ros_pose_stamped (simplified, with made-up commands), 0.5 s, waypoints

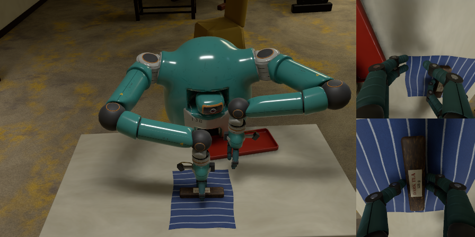R 428 -30 821, -1 0 -100, -100 -1 1, 40, tips 0 -29 145, 12 28 146, -12 28 146. L 326 89 874, 0 -5 -100, 100 1 0, 30, tips 0 24 145, 12 -23 146, -12 -23 146. Base. Camera 1278 -16 1721, -82 -8 -56, -5 100 -6
right_pose: {position: {x: 0.4278, y: -0.0296, z: 0.8209}, orientation: {x: 0.712, y: -0.702, z: -0.002, w: 0.005}}
right_gripper: {position: 0.0400}
right_thumb: {thumb_x: 0.0000, thumb_y: -0.0289, thumb_z: 0.1452}
right_index: {index_x: 0.0115, index_y: 0.0282, index_z: 0.1463}
right_middle: {middle_x: -0.0115, middle_y: 0.0282, middle_z: 0.1461}
left_pose: {position: {x: 0.3263, y: 0.0891, z: 0.8744}, orientation: {x: 0.705, y: 0.709, z: -0.019, w: 0.016}}
left_gripper: {position: 0.0296}
left_thumb: {thumb_x: 0.0000, thumb_y: 0.0240, thumb_z: 0.1454}
left_index: {index_x: 0.0115, index_y: -0.0227, index_z: 0.1463}
left_middle: {middle_x: -0.0115, middle_y: -0.0227, middle_z: 0.1463}
base: {forward: 0.0000, left: 0.0000, turn_left: 0.000}

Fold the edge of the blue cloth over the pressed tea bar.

right_pose: {position: {x: 0.4269, y: -0.0308, z: 0.8306}, orientation: {x: 0.712, y: -0.702, z: -0.002, w: 0.005}}
right_gripper: {position: 0.0526}
right_thumb: {thumb_x: 0.0000, thumb_y: -0.0358, thumb_z: 0.1452}
right_index: {index_x: 0.0115, index_y: 0.0340, index_z: 0.1463}
right_middle: {middle_x: -0.0115, middle_y: 0.0340, middle_z: 0.1460}
left_pose: {position: {x: 0.3260, y: 0.0810, z: 0.8722}, orientation: {x: 0.705, y: 0.709, z: -0.019, w: 0.016}}
left_thumb: {thumb_x: 0.0000, thumb_y: 0.0238, thumb_z: 0.1449}
left_index: {index_x: 0.0115, index_y: -0.0233, index_z: 0.1462}
left_middle: {middle_x: -0.0115, middle_y: -0.0233, middle_z: 0.1462}
base: {forward: -0.0001, left: 0.0000, turn_left: 0.000}
